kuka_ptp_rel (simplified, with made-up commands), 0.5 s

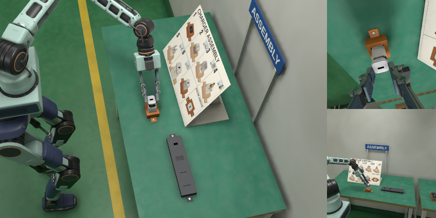R joints -55 76 -75 102 48 52 61, 525 -92 102, 0 -56 -83, 100 1 -1, 32. Torso joints 382. Base. Camera 311 -1009 1508, 15 51 -85, 97 -22 4

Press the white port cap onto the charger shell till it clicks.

PTP_REL {A1 1.19, A2 0.26, A3 0.46, A4 -0.37, A5 0.20, A6 -0.42, A7 -0.13}
GRIP(0.0)
